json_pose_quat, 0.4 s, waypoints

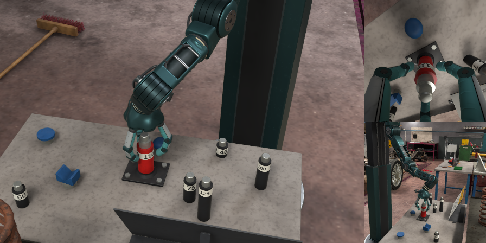R 484 -102 87, 0 -1 -100, 66 75 0, 55, tips 0 -36 153, 31 18 152, -31 18 153. Base. Camera 1234 384 924, -68 -35 -64, -46 89 2
{"arm": {"position": [0.484, -0.102, 0.087], "rotation": [0.002, 0.353, 0.936, -0.002], "gripper": 0.055, "thumb": [0.000, -0.036, 0.153], "index": [0.031, 0.018, 0.152], "middle": [-0.031, 0.018, 0.153]}, "base": [0.000, 0.000, 0.000]}

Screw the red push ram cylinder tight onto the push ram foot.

{"arm": {"rotation": [-0.001, 0.376, 0.927, 0.001], "gripper": 0.024, "thumb": [0.000, -0.024, 0.153], "index": [0.021, 0.012, 0.152], "middle": [-0.020, 0.012, 0.153]}}
